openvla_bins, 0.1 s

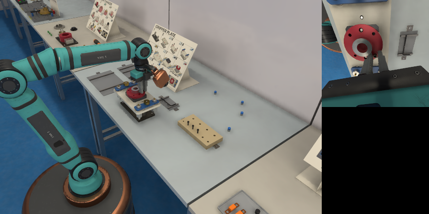R -90 -87 1330, 1 80 60, 72 -42 55, 15. Base. Camera 1700, -1 -80 -59

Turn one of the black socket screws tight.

128 128 127 128 127 128 55 128 128 128
